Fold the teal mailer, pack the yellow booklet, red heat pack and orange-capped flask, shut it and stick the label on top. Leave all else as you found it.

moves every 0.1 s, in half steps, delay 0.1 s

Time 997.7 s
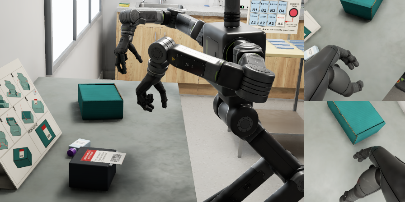C517 R487619780542591503434533432095t515492624i524602625m506602625r490540566l479540559e536572850 L514618638540591511586466461035t515478624i523428626m507428625r490460566l479461559e584582586

B488544509
B486551511
B485557512
B483561513
B482563513
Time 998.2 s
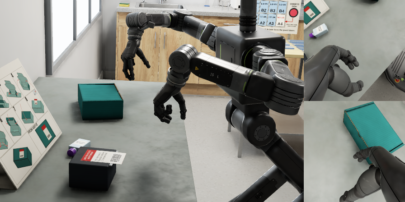C517 R498619749541591506437533429095t515492624i524602625m506602625r490540566l479540559e544572822 L531619607540591513587467465035t515478624i523428626m507428625r490460566l479461559e602582560

B483562513
B484559513
B485553512
B487546510
B490537508
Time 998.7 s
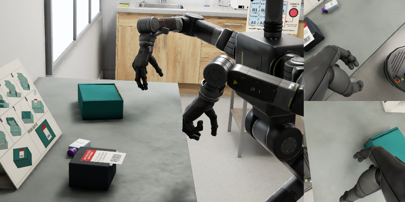C517 R510618719541591508440533427095t515492624i524602625m506602625r490540566l479540559e552572797 L549619579539591515589467468035t515478624i523428626m507428625r490460566l479461559e620582537

B493527505
B496515503
hold
hold
hold
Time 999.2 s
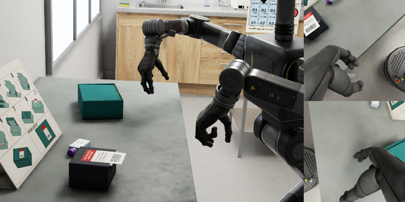C517 R515618709541591508441533426095t515492624i524602625m506602625r490540566l479540559e556573785 L555619570539591515589467470035t515478624i523428626m507428625r490460566l479461559e628582526

hold
hold
hold
hold
hold
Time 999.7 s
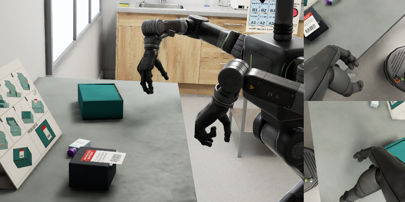C517 R514618709541591508441533426095t515492624i524602625m506602625r490540566l479540559e556572785 L555619570539591515589467469035t515478624i523428626m507428625r490460566l479461559e628582527

L488492499499498509500
L474488499495494521500
L455480495493490537500
L441474493491488547500
L433472491491486555500
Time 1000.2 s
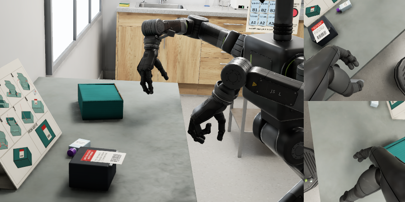C517 R514618709541591508441533426095t515492624i524602625m506602625r490540566l479540559e556572785 L546616569518597513596485476035t515478624i523428626m507428625r490460566l479461559e631582527

L430472494489484556500
L429472493489484556500
L429472493489484556500
L429474493491486557500
L430476494491486557500
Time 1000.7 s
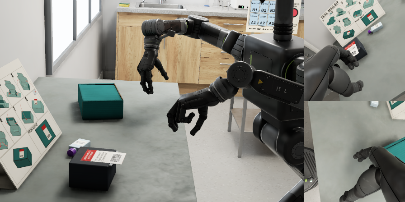C517 R514618709541591508441533426095t515492624i524602625m506602625r490540566l479540559e556572785 L527609566471596503595529488035t515478624i523428626m507428625r490460566l479461559e633583527

L430478494489484556500
L429478496488484558500
L427478495488486558500
L427480495489486556500e458544504
L436490496492488553500e454552509
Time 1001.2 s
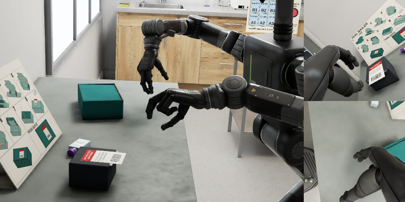C517 R514618709541591508441533426095t515492624i524602625m506602625r490540566l479540559e556572785 L508603564432572489573568494035t515478624i523428626m507428625r490460566l479461559e626590527

L450504498493488544500
L475530497495492531500
L495548497497494518500
L510552497
L511540498
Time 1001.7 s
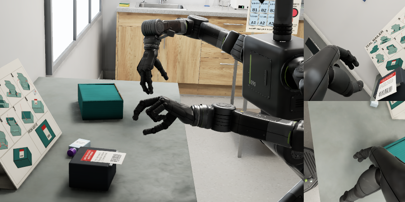C517 R514619709541591508441533426095t515492624i524602625m506602625r490540566l479540559e556573785 L502609563418554482556583495035t515478624i523428626m507428625r490460566l479461559e622601529

L508522499
hold
hold
hold
L500514497500502500500
L496530495
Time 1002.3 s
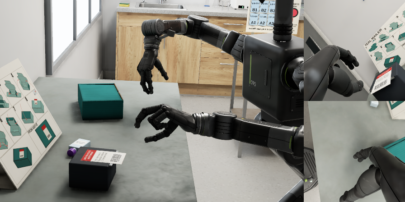C517 R514618709541591508441533426095t515492624i524602625m506602625r490540566l479540559e556573785 L503613563418554482556583495035t515478624i523428626m507428625r490460566l479461559e623603530

L492552494500504500500
L487564494500504500500e496528509
L484572491500506500500e492532511
L480568493e488534513
L471550499
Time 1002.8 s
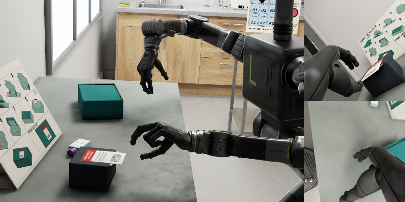C517 R514619709541591508441533426095t515492624i524602625m506602625r490540566l479540559e556573785 L499628561417554485556583493035t515478624i523428626m507428625r490460566l479461559e622610532

L460528504500502500500
L457510506
L459502505
L469498505
L479498502
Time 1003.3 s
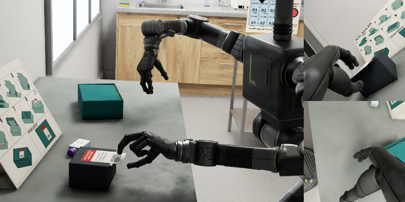C517 R514619709541591508441533426095t515492624i524602625m506602625r490540566l479540559e556572785 L490632562417554485556583492035t515478624i523428626m507428625r490460566l479461559e614615536

L490498500
L497498500
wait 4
L503498500
hold
hold
hold
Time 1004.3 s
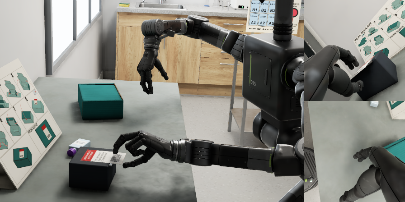C517 R514619709541591508441533426095t515492624i524602625m506602625r490540566l479540559e556572785 L488632562417554485556583492035t515478624i523428626m507428625r490460566l479461559e613616536

Lt500495500i500506500m500505500
hold
Li500506500m500505500
Lt500496500i500506500m500505500
Li500506500m500505500
Lt500496500i500506500m500505500
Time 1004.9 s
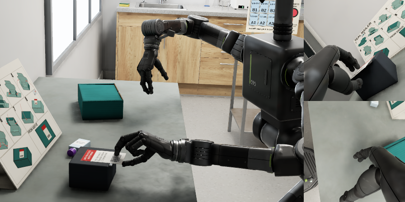C517 R514619709541591508441533426095t515492624i524602625m506602625r490540566l479540559e556572785 L488632562417554485556583492020t515472624i523437626m507435625r490460566l479461559e613616536

Lt500496500i500506500m500505500
Lt500496500i500506500m500505500
Lt500496500m500505500
Lt500496500i500501499m500505500
Lt500496500m500505500
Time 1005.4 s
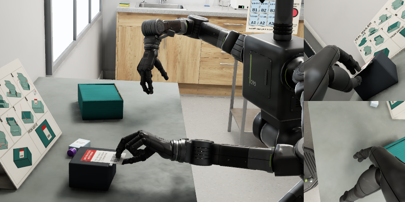C517 R514619709541591508441533426095t515492624i524602625m506602625r490540566l479540559e556572785 L488632562417554485555583492007t515466624i524444626m507443625r490460566l479461559e613616536

Lt500496500m500506500
Lt500496500m500501500
Lt500497499i500502499m499503498
Lt501491497i499505499m499505497r500500499l500500499
Lt501491497m499507497r500500497l500500497
Lt501490496i499505498
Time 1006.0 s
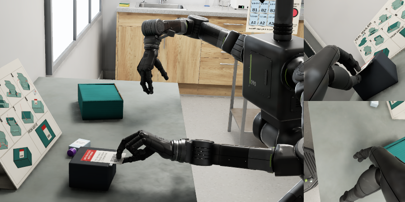C517 R514619709541591508441533426095t515492624i524602625m506602625r490540566l479540559e556572785 L488632562417554485555583492002t515462624i524445625m506446626r490460565l479461559e613616536

Lt501489496i499506498m499508496r500500497l501499497
Lt501489496m499509496r500500497
Lt501489496i498507497r500500497l501499498
Lt502488496m500510495r500500497l500500498
L501502498t502487495i498508497l500500498
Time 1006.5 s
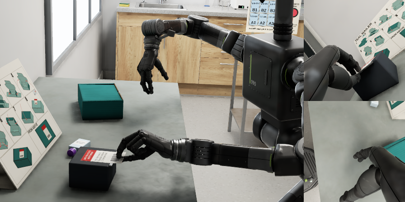C517 R514619709541591508441533426095t515492624i524602625m506602625r490540566l479540559e556572785 L488631563417554485555583492000t515461623i523446625m506446626r490460560l479460554e613616536

L501498498
L502490501r500499498l500499498
L502478501
L503466500
L503452500500498500500t501488496r499499499l500499499
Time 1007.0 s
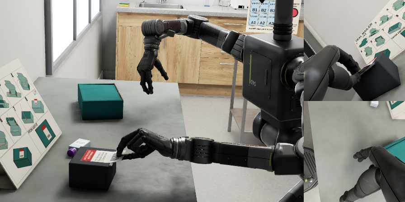C517 R514619709541591508441533426095t515492624i524602625m506602625r490540566l479540559e556572785 L488629562417554485555583492000t515459623i523447625m507448625r491459557l479459552e613614535

L503442500e498464486
L503434500t500491497i500504498m498506497r499498499e495460487
L501428498t500493498i500503499m498505498e498458486
L501426498e497460488
L501426498e497460488
